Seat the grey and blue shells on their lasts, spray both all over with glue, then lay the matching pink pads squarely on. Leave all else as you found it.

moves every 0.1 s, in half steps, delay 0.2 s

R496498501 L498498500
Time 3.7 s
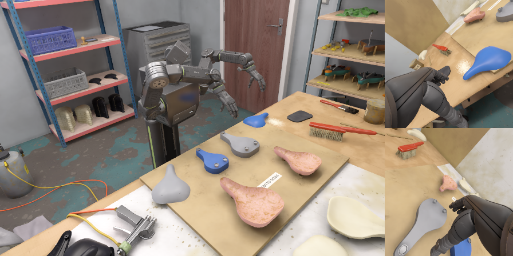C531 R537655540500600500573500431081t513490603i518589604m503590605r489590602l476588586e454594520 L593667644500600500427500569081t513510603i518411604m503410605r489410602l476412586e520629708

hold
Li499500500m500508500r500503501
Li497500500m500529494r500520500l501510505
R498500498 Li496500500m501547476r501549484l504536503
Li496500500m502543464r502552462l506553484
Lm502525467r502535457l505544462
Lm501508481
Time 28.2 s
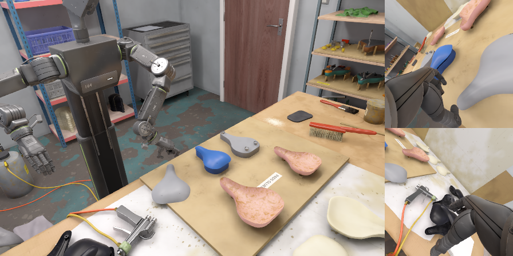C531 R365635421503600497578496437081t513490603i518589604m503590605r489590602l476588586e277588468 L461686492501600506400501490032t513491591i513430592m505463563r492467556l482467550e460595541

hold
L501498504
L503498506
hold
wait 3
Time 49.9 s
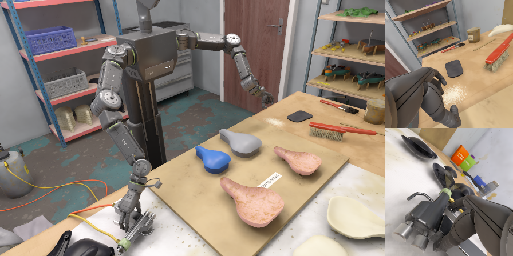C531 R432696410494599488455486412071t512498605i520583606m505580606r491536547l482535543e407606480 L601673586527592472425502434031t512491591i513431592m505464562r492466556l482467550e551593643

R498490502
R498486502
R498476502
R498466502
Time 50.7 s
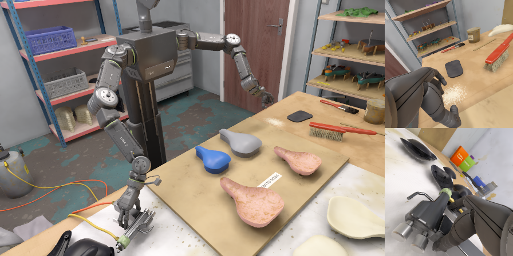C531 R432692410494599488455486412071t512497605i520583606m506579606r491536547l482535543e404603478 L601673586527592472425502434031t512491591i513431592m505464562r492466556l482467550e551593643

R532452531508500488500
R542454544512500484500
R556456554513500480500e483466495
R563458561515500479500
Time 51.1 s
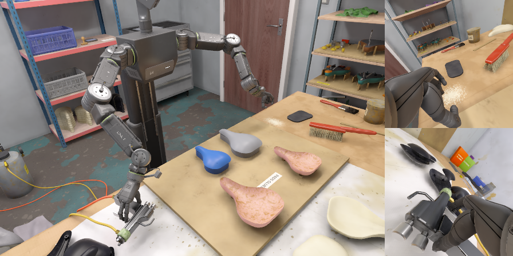C531 R434684412496599490455489411071t513497605i520583606m506579606r491536547l482535543e400598477 L601673586527592472425502434031t512491591i513431592m505464562r492466556l482467550e551593643

R566458566516500477500
R568458568516500477500
R568460568518500477500
R568460568518500477500
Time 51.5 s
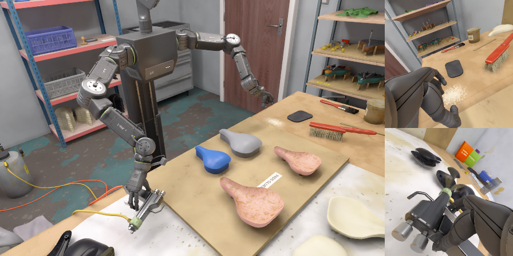C531 R444678421507600497454501411071t513498605i520583606m506579606r491536547l482535543e396593476 L601673586527592472425502434031t512491591i513431592m505464562r492466556l482467550e551593643

R570460567518498477500
R570460567519498479500e510484496
R570460567519498479500
R570460567519498479500t502517501m499492499
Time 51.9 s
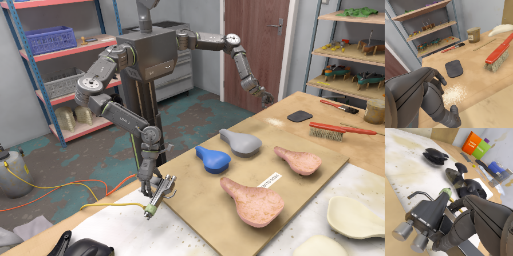C531 R456672432520598507455515412071t513498605i520583606m505579606r491536547l482535543e395590476 L601673586527592472425502434031t512491591i513431592m505464562r492466556l482467550e551593643

R570462567519498479500
R568462568519498481500
R568462568519498481500
R568462568519498481500e526494498
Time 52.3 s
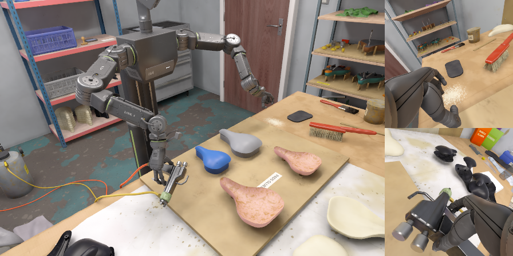C531 R467666442531594517458529414071t513498605i520583606m505579606r491536547l482535543e396588476 L601673586527592472425502434031t512491591i513431592m505464562r492466556l482467550e551594643

R568462568519498481500e528492497
R568462568519500483500e534494498
R568462566519500483500e536498498
R568462566520498485500e534496498
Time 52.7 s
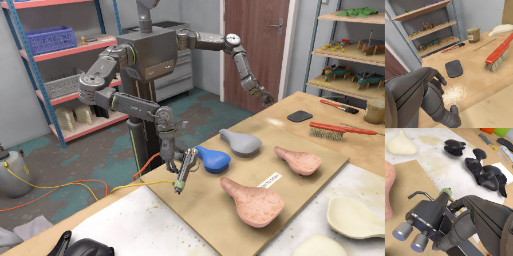C531 R479661453540588526463542417070t513498605i519583606m505579605r491536547l482535543e399587476 L601673586527592472425502434031t512491591i513431592m505464562r492466556l482467550e551593643

R568464568520498485500e540500499
R568462568520498485500e538498500
R568462568520500485500
R568464568520500487500
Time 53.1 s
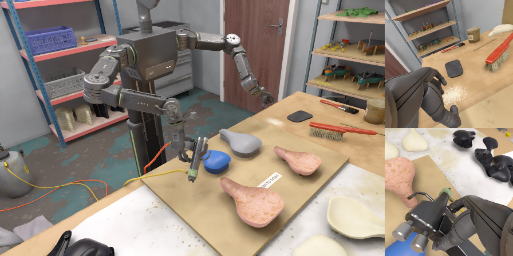C531 R490655464548580536467554422070t513498605i519583606m505579605r491536547l482535543e404587475 L601673586527592472425502434031t512491591i513431592m505464562r492466556l482467550e551594643

R568464566520500487500t500516501m500492500
R568464568520500487500
R568466568520500488500
R568464568520500488500
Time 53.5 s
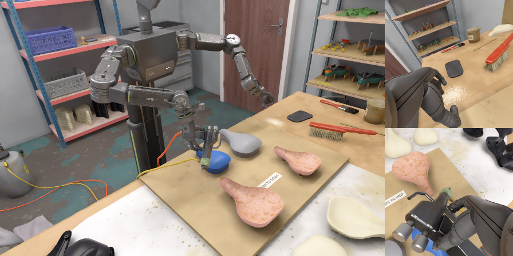C531 R502650475553572544472564429070t513499605i519583606m505579605r491536547l482535543e411587476 L601673586527592472425502434031t512491591i513431592m505464562r492466556l482467550e551594644

R568464568520502488500e557500511
R568464568520502488500e557498513
R568464568521502490500t503515501e557498515
R568466568521502490500e562506518
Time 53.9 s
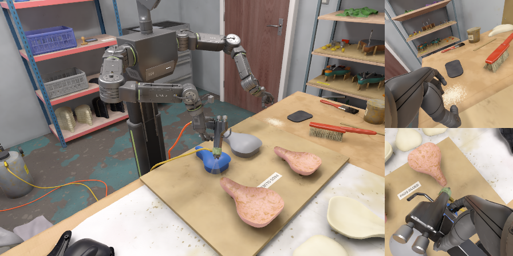C531 R514644486558563551476573437070t511499605i520583606m505580606r491536547l482535543e419588477 L601673586527592472425502434031t512491591i513431592m505464562r492466556l482467550e551594644

R568466568521502490500e562508520
R568466568521502490500e562504522
R566466568521504492500
R566464568521504492500
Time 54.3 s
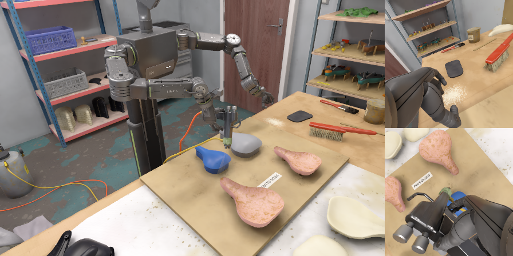C531 R525639497561554557479581446070t512499605i520583606m505580606r491536547l482535543e428588479 L601673586527592472425502434031t512491591i513431592m505464562r492466556l482467550e551593643

R566464568523504492500
R566466568523504492500
R568466568521504492500
R566466568521506494500
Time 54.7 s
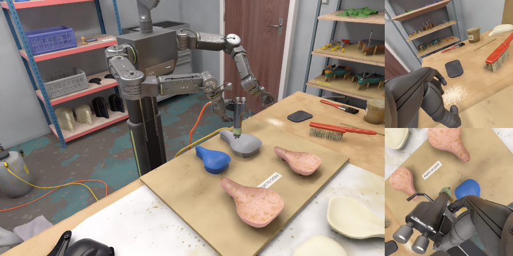C531 R537634508565545562481588456070t512499605i520583606m505580606r491536547l482535543e437588483 L601673586527592472425502434031t512491591i513431592m505464562r492466556l482467550e551593643

R566466568521506494500
R566466568521506494500e562500546
R566466568521506494500t504515501i499489501m500491500e563500550
R566466568521508494500e564498554
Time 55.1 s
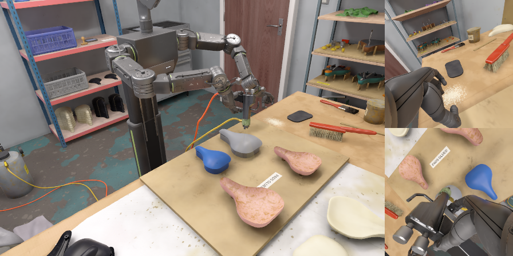C531 R549628519567535565483593467070t512499605i520583606m505580606r491536547l482535543e447590489 L602673586527592472425502434031t512491591i513431592m505464562r492466556l482467550e551593643

R566466568521508494500e562500559
R566466568521508494500
R561468565519508495500
R555470560517508495500e555494562
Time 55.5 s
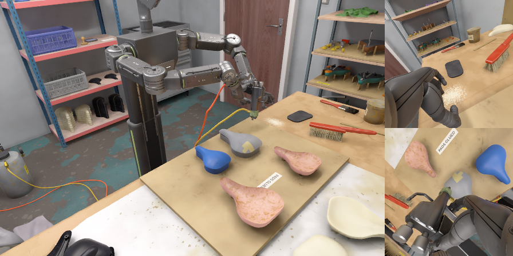C531 R560623530571525566485597479069t513499605i520583606m505580606r491536547l482535543e457590497 L602673586527592472425502434031t512491591i513431592m505464562r492466556l482467550e551593643

R542476548515506495500e539488550
R528482534e531488539
R513488518t501514501e518492525
R504492510504502499500e511498516
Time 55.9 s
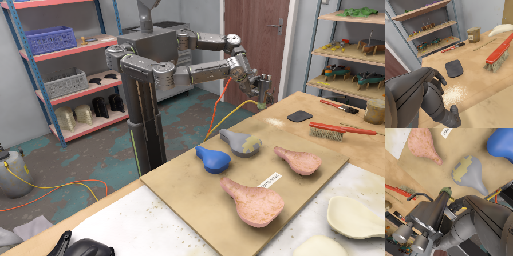C531 R569619538573518566486598489069t513500605i520583606m505580606r491536547l482535543e465589506 L602673586527592472425502434031t512491591i513431592m505464562r492466556l482467550e551593643

Re506498509
hold
hold
hold
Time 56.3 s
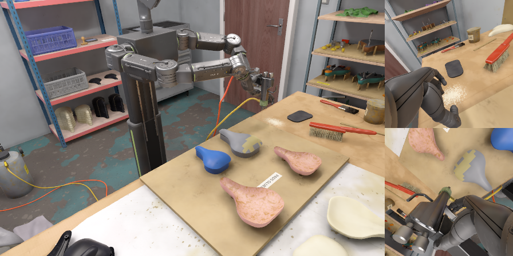C531 R573618542574515565487599492069t512500605i520583606m505580606r491536547l482535543e467588509 L601673586527592472425502434031t512491591i513431592m505464562r492466556l482467550e551593643

hold
hold
R494496499
R492496499
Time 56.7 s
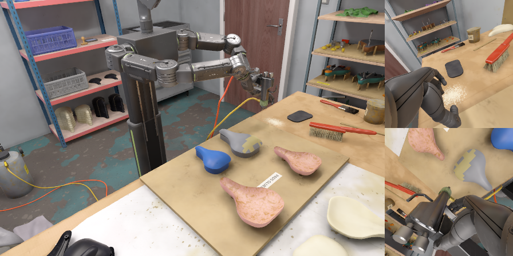C531 R573618542574514565487599493069t512500605i520583606m505580606r491536547l482535543e467588509 L601673586527592472425502434031t512491591i513431592m505464562r492466556l482467550e551593643

R492494499
hold
hold
hold
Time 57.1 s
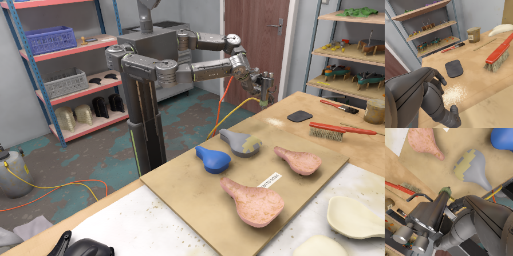C531 R573617542574515565487599493069t512500605i520583606m505580606r491536547l482535543e467588509 L602673586527592472425502434031t512491591i513431592m505464562r492466556l482467550e551593643

hold
hold
hold
hold
